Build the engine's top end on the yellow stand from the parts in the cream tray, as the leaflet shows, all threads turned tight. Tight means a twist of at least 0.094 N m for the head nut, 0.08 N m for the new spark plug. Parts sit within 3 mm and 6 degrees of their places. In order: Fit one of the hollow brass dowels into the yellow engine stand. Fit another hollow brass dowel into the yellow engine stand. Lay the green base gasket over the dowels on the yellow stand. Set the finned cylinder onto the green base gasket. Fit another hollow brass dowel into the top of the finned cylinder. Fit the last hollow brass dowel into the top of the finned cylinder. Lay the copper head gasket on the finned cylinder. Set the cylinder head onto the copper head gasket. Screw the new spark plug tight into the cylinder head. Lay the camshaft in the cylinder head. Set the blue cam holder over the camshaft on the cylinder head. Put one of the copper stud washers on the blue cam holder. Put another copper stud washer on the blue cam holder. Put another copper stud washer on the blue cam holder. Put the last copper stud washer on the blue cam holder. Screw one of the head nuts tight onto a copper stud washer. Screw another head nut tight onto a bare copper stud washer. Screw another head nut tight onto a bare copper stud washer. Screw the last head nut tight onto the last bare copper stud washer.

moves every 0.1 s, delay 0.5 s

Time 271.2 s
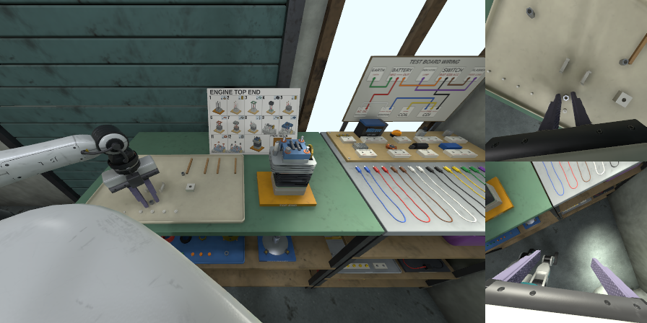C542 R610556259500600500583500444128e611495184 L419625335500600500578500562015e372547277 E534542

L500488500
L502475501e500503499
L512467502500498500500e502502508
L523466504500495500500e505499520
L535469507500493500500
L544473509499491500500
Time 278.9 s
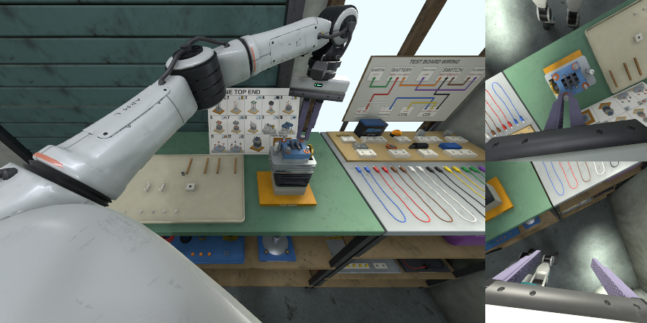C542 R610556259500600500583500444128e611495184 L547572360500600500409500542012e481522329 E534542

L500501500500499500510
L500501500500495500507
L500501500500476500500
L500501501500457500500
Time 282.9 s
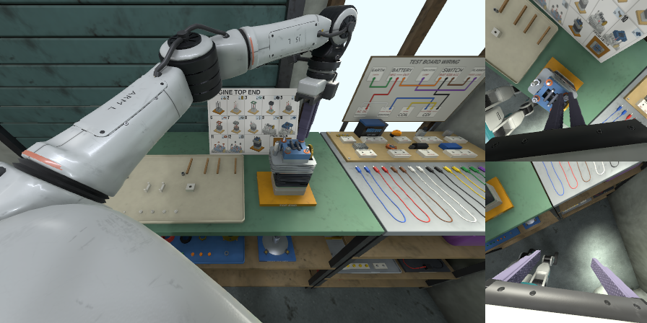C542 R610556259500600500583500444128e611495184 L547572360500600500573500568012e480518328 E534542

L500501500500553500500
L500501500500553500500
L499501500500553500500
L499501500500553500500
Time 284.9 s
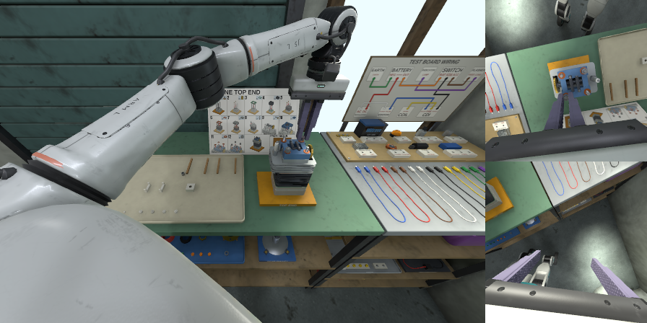C542 R610556259500600500583500444128e611495184 L547573359500600500401500515012e480522329 E534542

hold
hold
L500500501500499500510
L500500501500495500507
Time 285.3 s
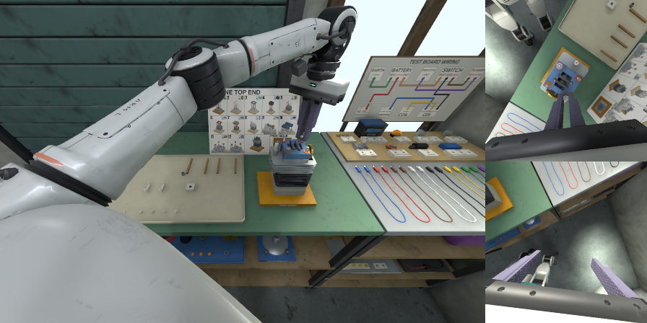C542 R610556259500600500583500444128e611495184 L547573359500600499437501577012e481522329 E534542

L500500501500477500500
L500500500500458500500
L501500499500449500500
L501500499500447500500
L500500500500447500500
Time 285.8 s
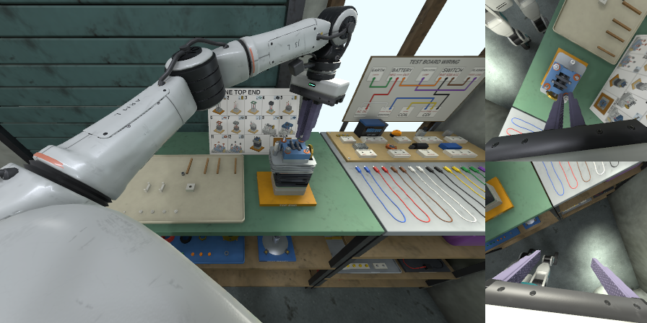C542 R610556259500600500583500444128e611495184 L547573359500600500440500580012e480522329 E534542

L500500500500447500500
L500500500500447500500
L500500500500448500500e499496499
L500500500500448500500
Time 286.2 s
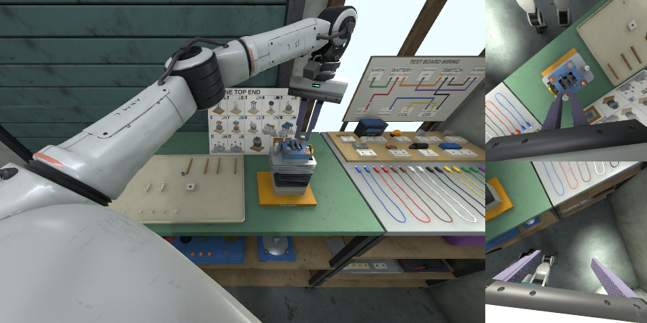C542 R610556259500600500583500444128e611495184 L547573360500600500412500547019e480522329 E534542

L500500500500447500500
L500500500500447500500
L500500500500447499500
L500500500500447499500
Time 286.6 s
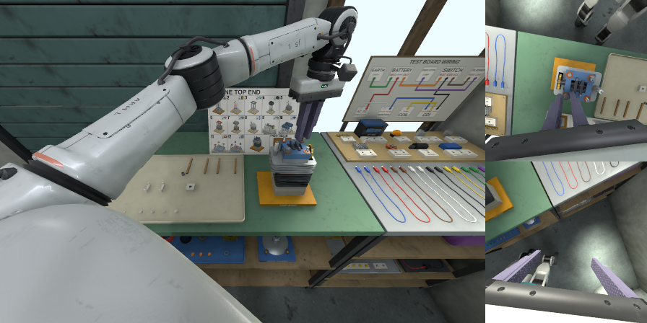C542 R610556259500600500583500444128e611495184 L547573360500600500405500469019e480522329 E534542

L500500500500447500500
L500500500500448500500
L500500500500448500500
L500500500500447500500
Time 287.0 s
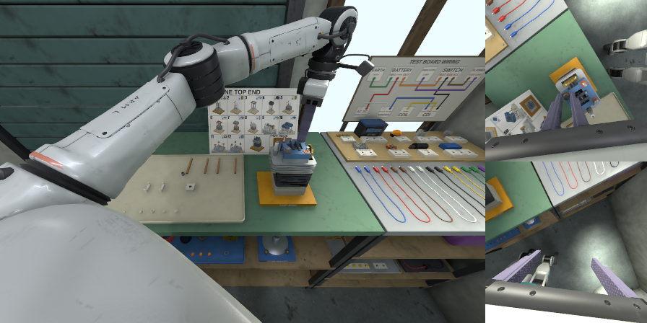C542 R610556259500600500583500444128e611495184 L547573360500600500466500406019e481520329 E534542

L500500500500447500500
L500500500500447500500
L500500500500447500500
L500500500500447500500
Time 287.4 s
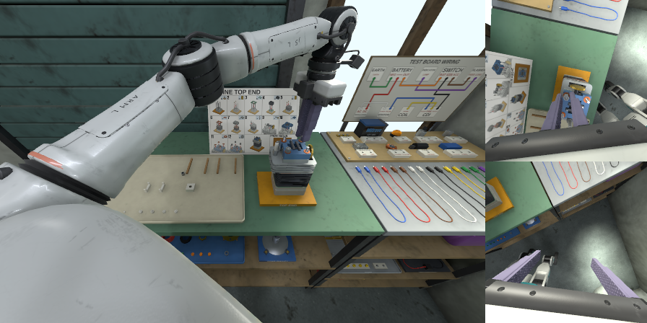C542 R610556259500600500583500444128e611495184 L547573360500600500543500410019e480520329 E534542

L500500500500448500500
L500500500500448500500
L500500500500447500500
L500500500500447500500e499494498
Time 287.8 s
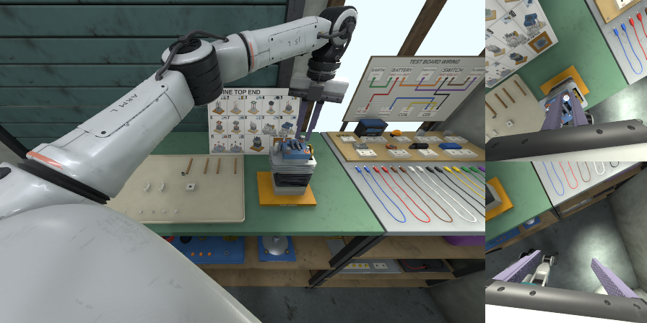C542 R610556259500600500583500444128e611495184 L547573360500600500595500469019e480519329 E534542

L500500500500451500481
L500500500500469500500
L500500500499489500500
hold
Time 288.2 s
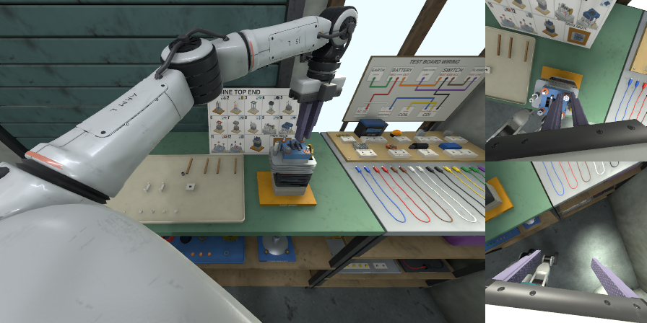C542 R610556259500600500583500444128e611495184 L547573360500600500589500546019e480519328 E534542

L501500500500504500500
L501500500500523500500
L500500500500543499500
L500500500500551499500
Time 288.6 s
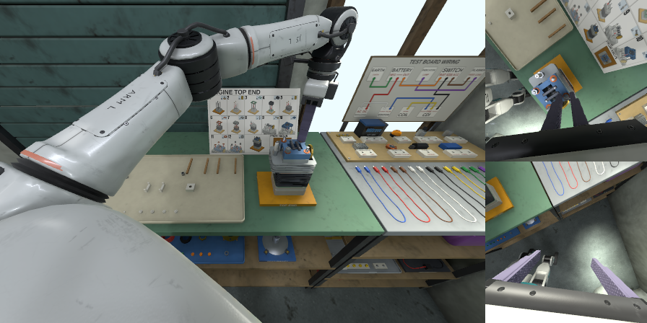C542 R610556259500600500583500444128e611495184 L547573360500600500541500591019e480517328 E534542

L500500500500553500500
L500500500500553500500
L500500500500553500500
L500500500500553500500
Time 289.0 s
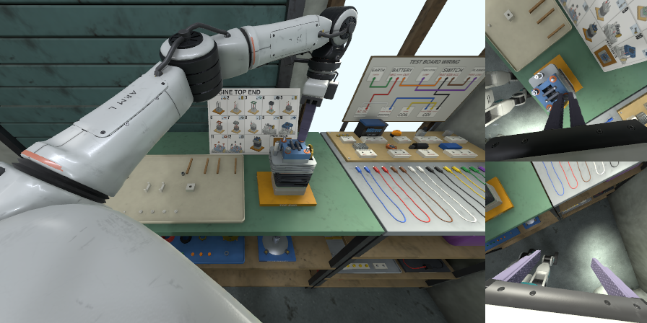C542 R610556259500600500583500444128e611495184 L547573360500600500553500585012e480517328 E534542

L500500500500553500500
L500500500500553500500
L499500500500553499500
L499500500500553499500
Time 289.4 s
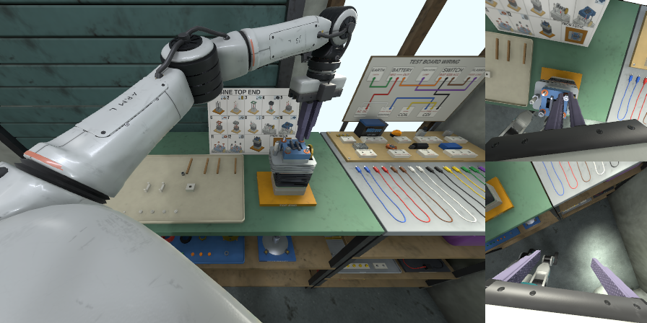C542 R610556259500600500583500444128e611495184 L547573360500600500597500522012e480518328 E534542

L499500500500553500500
L499500500500553500500
L499500500500553500500
L499500500500553500500
